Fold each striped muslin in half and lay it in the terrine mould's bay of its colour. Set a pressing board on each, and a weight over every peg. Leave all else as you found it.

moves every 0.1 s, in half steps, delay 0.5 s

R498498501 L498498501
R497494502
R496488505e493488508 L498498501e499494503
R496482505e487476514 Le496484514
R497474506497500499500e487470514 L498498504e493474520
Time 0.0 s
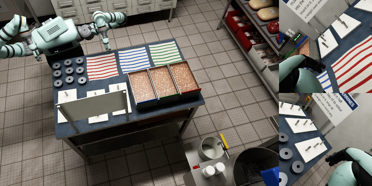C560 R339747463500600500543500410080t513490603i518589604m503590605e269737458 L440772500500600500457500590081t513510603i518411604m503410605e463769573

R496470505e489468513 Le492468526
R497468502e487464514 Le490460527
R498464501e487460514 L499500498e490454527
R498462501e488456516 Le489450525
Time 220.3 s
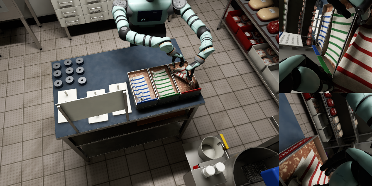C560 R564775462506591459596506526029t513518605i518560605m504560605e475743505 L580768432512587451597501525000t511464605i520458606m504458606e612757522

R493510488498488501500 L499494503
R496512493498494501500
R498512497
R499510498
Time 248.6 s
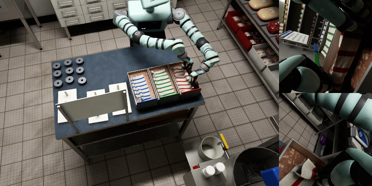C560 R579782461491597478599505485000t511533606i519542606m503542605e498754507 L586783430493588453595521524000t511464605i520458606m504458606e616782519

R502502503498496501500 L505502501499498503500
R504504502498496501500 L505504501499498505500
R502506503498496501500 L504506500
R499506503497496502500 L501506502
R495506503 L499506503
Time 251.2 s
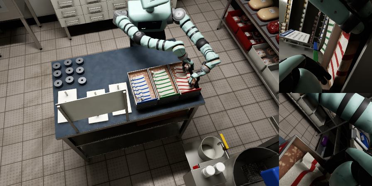C560 R580785461491596475599506490019t512524605i518555605m504555605e499756508 L588786430491587452594523525019t513477604i518445605m504445605e617784519

R496490505t500499500 L498490504t500499500i500499500
R496486505497500499500 L498484504t501493499i500503500m500502500
R497482506m500501500 L499480505t500501500i500500501m500500501
R495478507499500498500 L497478506501500497500t500502500
R492474507499498498500i500501500 L497474506502502496500i500498500m500498500
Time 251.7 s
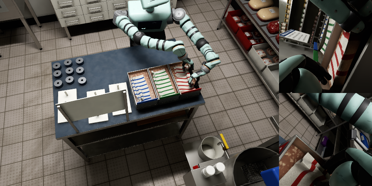C560 R580785461491596475599506490018t513524604i518555605m504555605e499756508 L588786430491587452594523525019t512477604i517445605m504445605e617784519

R487470510498496497500e487486494 L494470506501502495500
R480468514500494496500t500499500m500501500 L491468508500500493500t500502501
R471468517500492496500i500501500 L485462511500498493500i500499500
R464464521499488494500t500499500i500501500m500501500 L482458513501500490500t500501500i500499500m500499500
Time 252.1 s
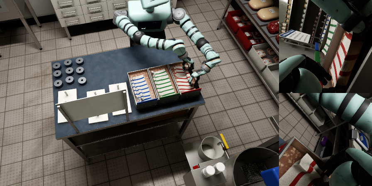C560 R580782461492596474599506490019t513523605i518555605m504555605e499754508 L588783430491587452594523525016t513474604i517446605m504445605e617781519

R460464523500486493500t500499500m500501500 L480458514501500490500i500499500
R460464523500486493500t500499500i500501500m500501500 L480460514501500490500t500501500i500499500m500499500
R463468519500488493500 L482462513501500490500
R468472516501490495500 L485466511500500493500
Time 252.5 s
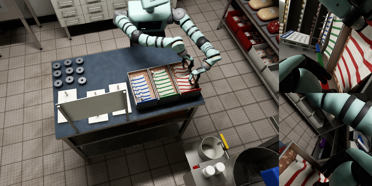C560 R578776463495596473600503494020t512523605i518556605m504556605e492751505 L587777431495588453595519525021t512478605i518444605m504444605e616777518

R477478513501492497500 L489474509500500496500
R487486510501494497500 L492484507501500497500
R494492506502498499500
hold
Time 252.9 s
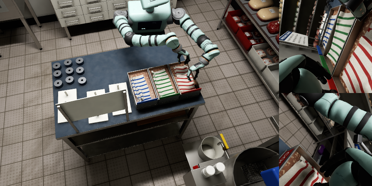C560 R570769467503596472600498504022t512522605i518557605m504557605e480751501 L583768433502589454596511525023t512478605i518443605m504443605e614770516

R497498502
hold
Rt500499500m500501500
R487496498500502500500 L497494506
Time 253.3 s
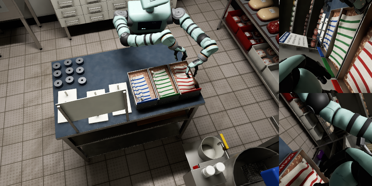C560 R566765469507596472599495509023t512522605i518557605m504557605e477751500 L581764435505589455596508525024t512479605i518443605m504443605e614768516

R474498492502506499500i500501500 L497490511501498502500
R456500484503512498500 L496486516503496505500
R439500475504518500500t500498500i500502500m500501500 L495482524503494510500
R423502466506522499500 L494476529505492513500
R414502462508526498500m500502500 L493474532505490513500
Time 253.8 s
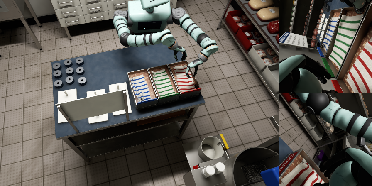C560 R566765469507596473600496509023t512522604i518557605m504557605e477751500 L581764435505589455596508525024t512479605i518443605m504443605e614768516

R409502462508526498500i500501500 L494474534505490513500
R409504462506526499500t501498500i500501500m500502500 L494474534506492515500
R411502461506526499500i500501500m500501500e441500506 L496474533506492515500
R413502460508526498500i500502500m500501500 L496474533506492515500
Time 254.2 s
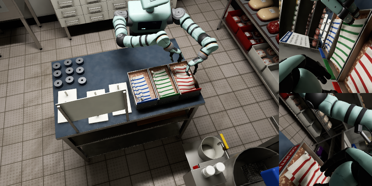C560 R555766464504597475600495497026t512520604i518559605m504559605e465752498 L581762438501590457595513529024t512479605i518443605m504443605e617768518

R411502461508526498500t500499500m500501500 L496474533505492513500
R410504460509526499500t500498500i500502500m500502500 L496478533505490513500
R410502460506526499500m500501500 L494476534506490515500
R411502461506526499500t500498500i500501500m500501500 L496474533506492515500
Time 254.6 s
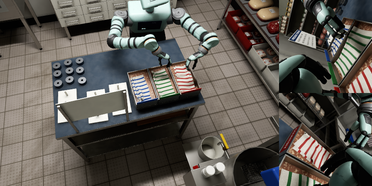C560 R535767455502598480597493477029t513519604i518560605m504561605e449753499 L579757445495592461591521537024t512479605i518443605m504443605e622768521

R411502461506526499500m500501500 L496474533506492515500
R411502461506526499500t500498500i500501500m500502500 L494476534505492513500
R411504461506526499500 L494476534505492513500
R413504460506526499500i500502500 L496474533506492515500
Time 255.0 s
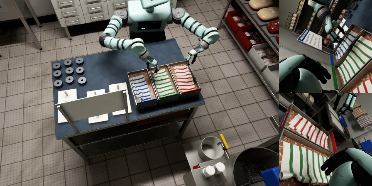C560 R518768447500599485591494460032t513517604i518562605m504562605e440753501 L579752452489592463586528543024t512479605i518443605m504443605e625767524

R413502460506526499500t500499500m500501500 L496474533506490515500
R414502462507526500500t500499500m500501500 L496476533505490513500
R421502467506524499500t500499500i500501500 L496478530505492513500
R433502472504520500500t500499500m500501500 L498480524504494511500
